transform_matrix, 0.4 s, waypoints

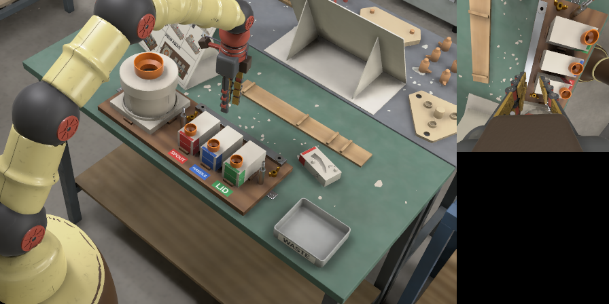R 708 150 119, -1 0 -100, -91 -42 1, 31. Camera -153 -745 1316, 46 47 -75, 76 -65 6
matrix: 0.416 -0.910 -0.008 0.708 -0.910 -0.416 -0.002 0.150 -0.001 0.008 -1.000 0.119; gripper: 0.031

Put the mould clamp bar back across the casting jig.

matrix: 0.148 -0.989 -0.005 0.725 -0.989 -0.148 0.001 0.145 -0.001 0.005 -1.000 0.068
